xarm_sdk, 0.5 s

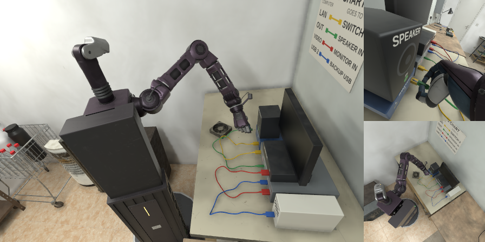R -12 -585 964, -16 -39 -91, -93 37 0, 3, tips 16 26 91, 16 45 92, 5 38 54, -8 36 48, -18 35 43. Base. Camera -642 -239 1632, 79 -4 -62, -19 -97 -18
arm.set_servo_cartesian([-11.6, -584.7, 963.6, 179.9, -24.7, -111.6])
arm.set_gripper_position(28)
arm.move_thumb(15.9, 26.2, 90.5)
arm.move_index(15.9, 44.8, 92.1)
arm.move_middle(5.4, 38.0, 53.5)
arm.move_ring(-8.4, 35.5, 47.7)
arm.move_little(-18.3, 35.3, 42.9)
base.move(0.0, 0.0, 0.0)

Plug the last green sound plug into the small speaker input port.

arm.set_servo_cartesian([-12.0, -588.9, 962.4, 179.9, -25.0, -111.4])
arm.set_gripper_position(0)
arm.move_thumb(17.0, 31.4, 88.5)
arm.move_index(16.5, 40.1, 89.7)
arm.move_middle(5.4, 38.0, 53.7)
arm.move_ring(-8.7, 35.8, 47.4)
arm.move_little(-18.3, 34.3, 43.9)
base.move(0.0, -0.1, 0.0)
